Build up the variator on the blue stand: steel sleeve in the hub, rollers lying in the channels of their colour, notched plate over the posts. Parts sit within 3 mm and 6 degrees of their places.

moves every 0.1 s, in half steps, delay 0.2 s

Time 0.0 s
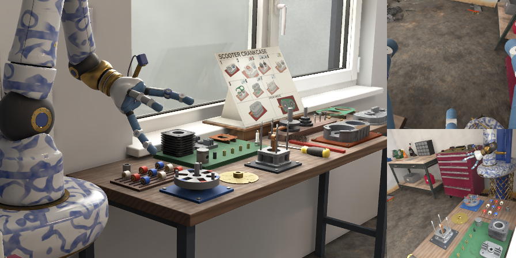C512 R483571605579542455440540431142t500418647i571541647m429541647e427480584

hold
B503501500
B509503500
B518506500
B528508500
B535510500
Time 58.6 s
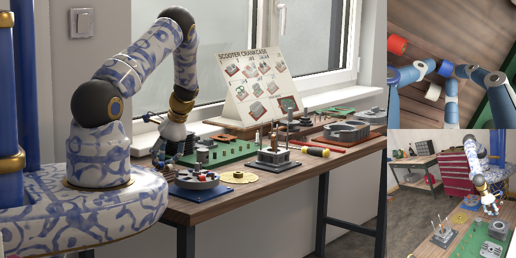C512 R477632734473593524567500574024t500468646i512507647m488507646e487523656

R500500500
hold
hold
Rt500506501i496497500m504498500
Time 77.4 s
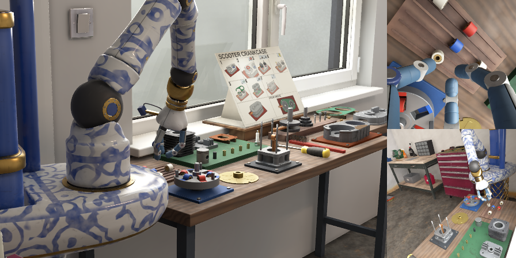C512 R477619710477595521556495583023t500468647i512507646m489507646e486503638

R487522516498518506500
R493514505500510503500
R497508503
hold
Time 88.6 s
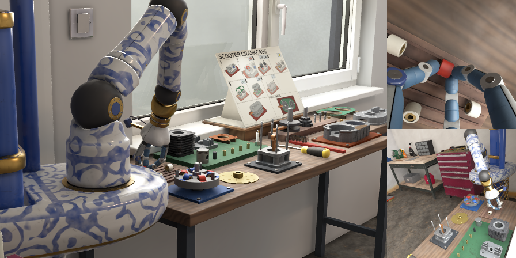C512 R465632721475594523567500574013t500475647i507505646m493505647e482513652

Rt500511497i495494497m507494495
Rt500512496i494493496m506493495
Ri494492495m506492495
hold
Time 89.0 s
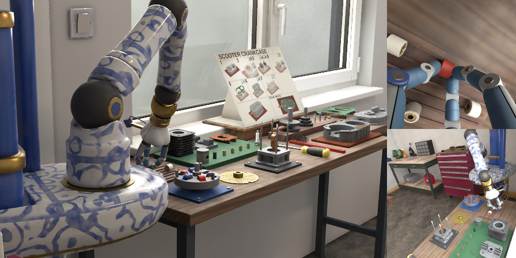C512 R465632721475594523567500574012t500476648i507505647m493505646e482513652

hold
hold
R500492500
R503484497500502500500
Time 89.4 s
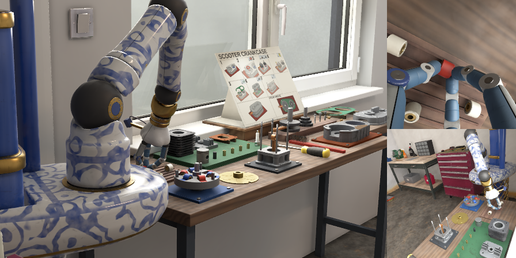C512 R465632721475594523567500574011t500476648i507505646m493505646e482513652

R511472493497510503500
R520464488493518505500
R526466480492528507500
R532470477491534508500
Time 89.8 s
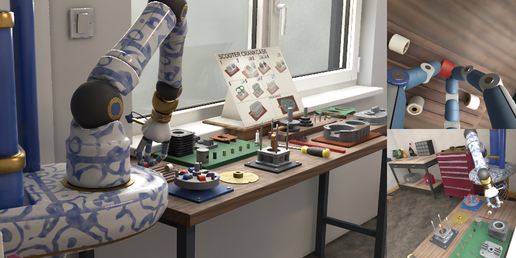C512 R467627720474594523572503569011t500476648i507505646m493505646e482509649

R536474475488536508500
R537478476488536508500
R536480475489536507500
R537482473488536506500
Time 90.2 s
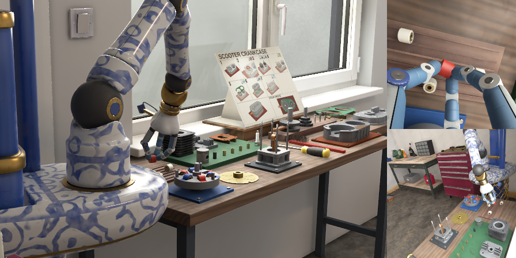C512 R476621714475594523589513544011t500476648i507505646m493505646e482504643

R539484475486536504500
R539486475486536504500
R539488475487536503500
R539488475487536503500
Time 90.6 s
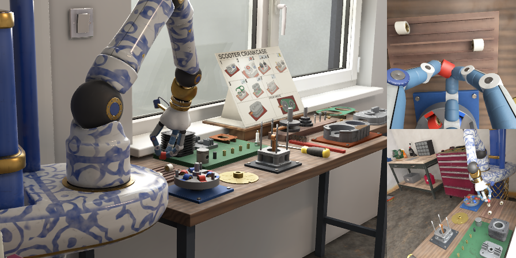C512 R484617708478595520597519517011t500476648i507505646m493505646e481501640

R539490475486536501500
R538492472486536499500
R537492473486536499500
R539492475487536497500
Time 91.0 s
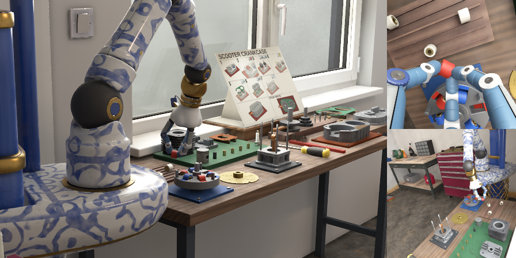C512 R491615703481597517598520491011t500476648i507505646m493505646e478499638

R540494473485536496500
R538496472484534495500
R539498475485534493500
R541500474486536491500
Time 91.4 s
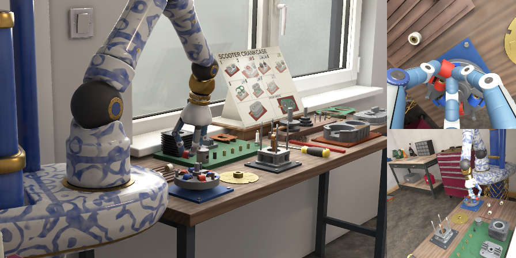C512 R500614697487599511592516464011t500476648i507505646m493505646e476497639

R539506475486536489500
R536512475486534489500
R525516482490526490500
R516518490493518492500
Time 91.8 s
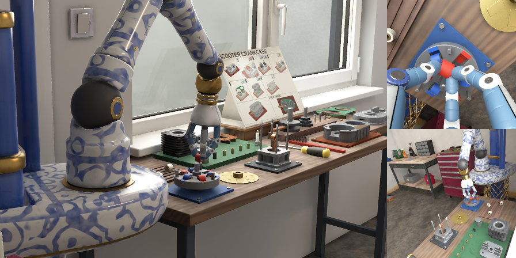C512 R509616690497600503578504438011t500476648i507505646m493505646e473498641

R507514495495508496500
R501510498497502497500
hold
hold
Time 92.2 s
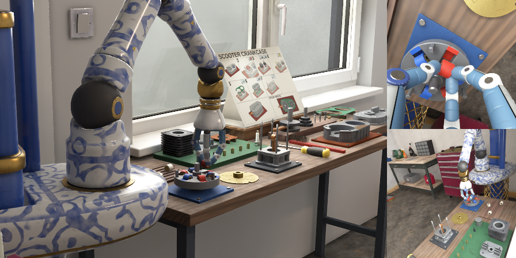C512 R511619689500600500574500433011t500476648i507505646m493505646e472500644

hold
hold
R502508501
R502516501500498500500
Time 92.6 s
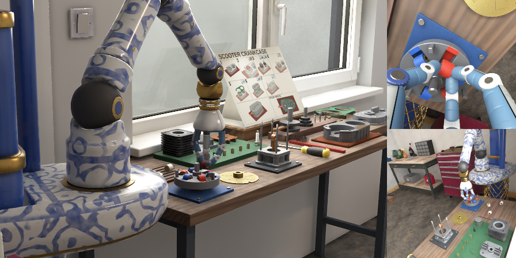C512 R511619689500600500574500433011t500476648i507505646m493505646e472500644

R502520501
R500518500
R498516499
R500514500
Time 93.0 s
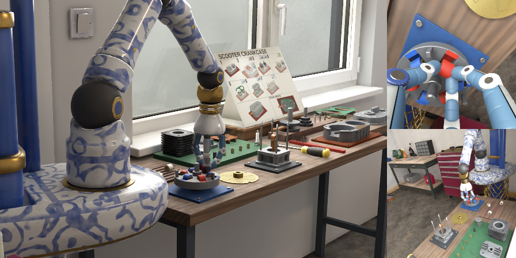C512 R511623689500600500575500434011t500476648i507505646m493505646e473502646

R500508500
hold
Rt500503498
Rt500503497
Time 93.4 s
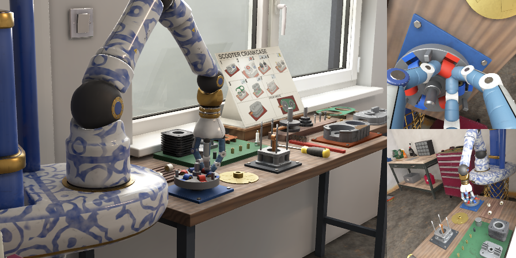C512 R511624690500600500575500434011t500476648i507505646m493505646e474503647

hold
Rt500496498i503503500m497503500
Rt500495498i502504500m498504500
Rt500494499i502505500m498505500
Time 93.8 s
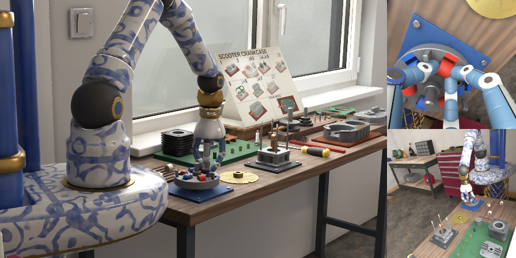C512 R511624689500600500575500434013t500472647i507504646m493503646e474503647

Rt500493501i502504500m498505500
Rt500496502i504502501m497504500
R501500498i503500501m495503501
Rt500501503m492502503
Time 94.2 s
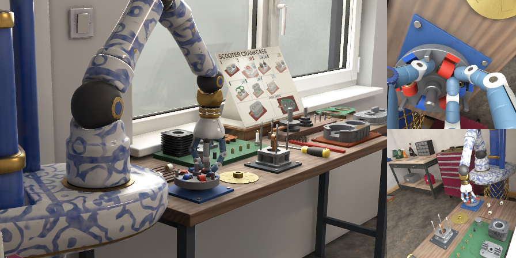C512 R511624690500600500575500434023t500465646i510509646m492507644e474503647

Rt500503502m490501503
Rt500504502i500499500m491501503
R501504498500500500500t500504500
R501504498t500503499m499501502
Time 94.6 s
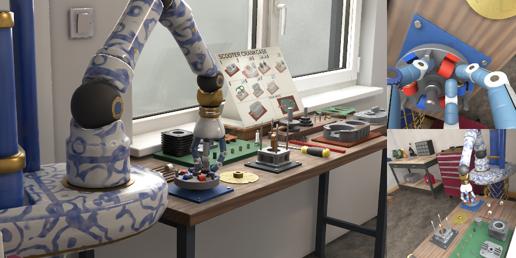C512 R511624690500600500575500434026t500466649i512508647m486506646e474503647

Rt500499498m503501501
Rt500496498m506502500
R501500498t500496498m507504500
R500488500t500496498m506504500
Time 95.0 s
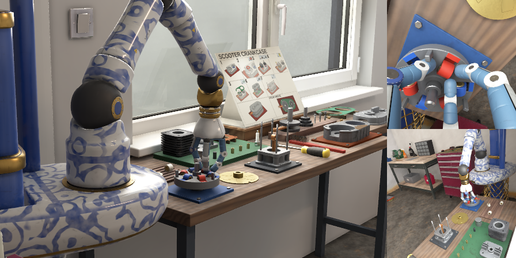C512 R511624689500600500575500434024t500467647i511507647m489506646e474503647

R499472502501500498500t500498499m502504500
R487454503508500493500t500501501m497500500
R475444503516500487500m495498500
R451452507519500482500t500503501m496497501
